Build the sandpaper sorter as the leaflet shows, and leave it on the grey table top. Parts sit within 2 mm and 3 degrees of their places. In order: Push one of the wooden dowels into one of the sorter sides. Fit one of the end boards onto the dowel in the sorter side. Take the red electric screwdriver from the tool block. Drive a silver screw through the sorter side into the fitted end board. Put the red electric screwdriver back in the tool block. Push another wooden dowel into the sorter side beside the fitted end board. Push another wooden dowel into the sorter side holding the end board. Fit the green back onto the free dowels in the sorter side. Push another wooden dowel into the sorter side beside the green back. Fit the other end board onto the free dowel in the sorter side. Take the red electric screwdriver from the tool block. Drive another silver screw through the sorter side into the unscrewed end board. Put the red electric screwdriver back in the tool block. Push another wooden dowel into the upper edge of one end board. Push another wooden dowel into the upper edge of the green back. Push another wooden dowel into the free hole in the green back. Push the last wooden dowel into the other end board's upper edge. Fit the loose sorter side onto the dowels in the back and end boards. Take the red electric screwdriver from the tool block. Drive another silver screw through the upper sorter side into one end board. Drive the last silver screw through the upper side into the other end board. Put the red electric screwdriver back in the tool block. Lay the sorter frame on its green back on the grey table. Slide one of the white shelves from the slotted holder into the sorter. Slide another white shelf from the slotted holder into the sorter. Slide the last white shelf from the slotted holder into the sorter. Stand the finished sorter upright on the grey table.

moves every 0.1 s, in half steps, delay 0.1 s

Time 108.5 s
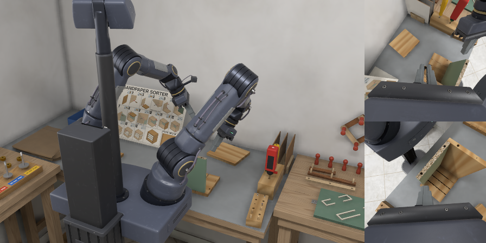C526 R531704599453587484468500595000e548607546 L514685642550587498496500400006e450601581

R496500496
hold
hold
hold
B500498500
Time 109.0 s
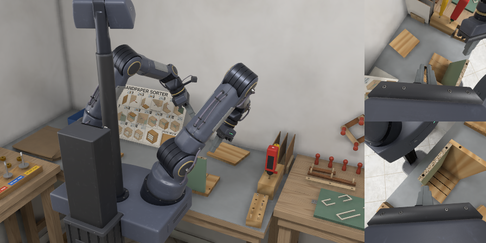C526 R531704599453587484468500595000e548607546 L514685642550587498496500400006e450601581

B498493500
B496486500
B494478500
B493471501
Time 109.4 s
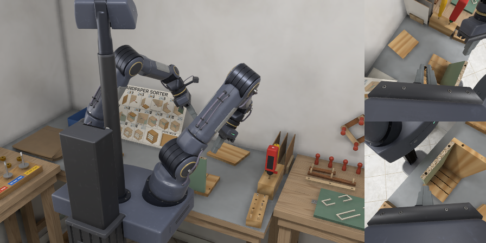C526 R536704594453587484468500595000e552607542 L520685637550587498496500400006e454601577

B491464501
B489459500
B487452500
B486446501
